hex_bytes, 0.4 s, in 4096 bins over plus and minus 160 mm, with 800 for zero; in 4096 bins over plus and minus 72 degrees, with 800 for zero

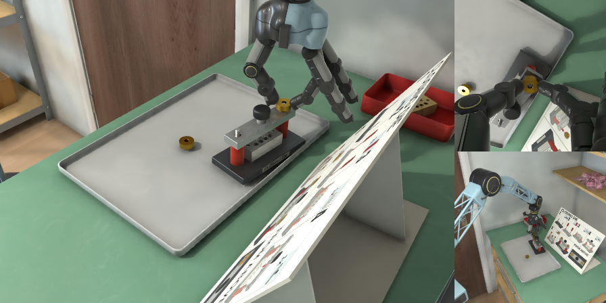R 100 434 691, -1 100 0, 96 0 -29, 19, tips 0 -22 175, 30 112 168, 0 20 177, -30 109 170. Camera 538, 0 63 78, 100 0 0

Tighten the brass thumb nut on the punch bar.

7FD8027FB8087F9C7EFFF8007AC8238008057F380087E83B80080A7FA
